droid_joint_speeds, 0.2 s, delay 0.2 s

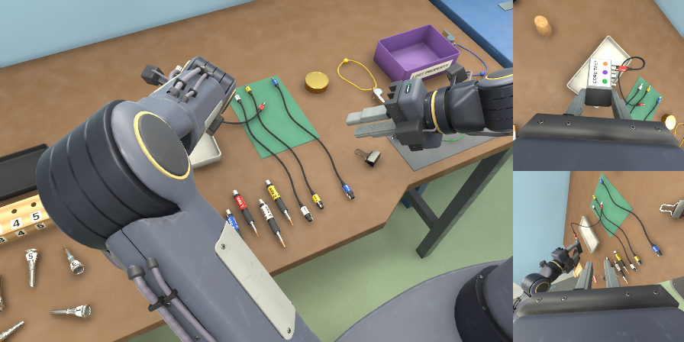R joints 65 34 83 139 65 -23 152, 421 -105 198, 64 49 -60, -43 -42 -80, 21. L joints 1 47 18 89 -67 36 -94, 625 115 114, 48 -3 -88, 42 -87 26, 45. Torso joints 488. Camera 91 292 761, 49 -29 -82, -50 -87 2

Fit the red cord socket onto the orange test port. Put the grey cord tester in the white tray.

[0.00, 0.00, 0.00, 0.00, 0.00, 0.00, 0.00, 0.81, -0.35, 0.21, -0.45, 0.05, -0.95, -0.11, 0.65, 0.68, 0.000]
